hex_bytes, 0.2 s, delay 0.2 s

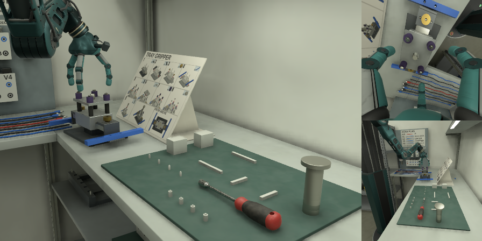R -305 176 1138, 0 100 0, -88 0 -47, 125, tips 0 -71 153, 61 35 153, -62 36 153. Base. Camera 361, 0 26 97, 100 0 0

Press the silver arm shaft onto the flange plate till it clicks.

A156B97F68058038F252E8008408017BE7DA8008427DA800800800800
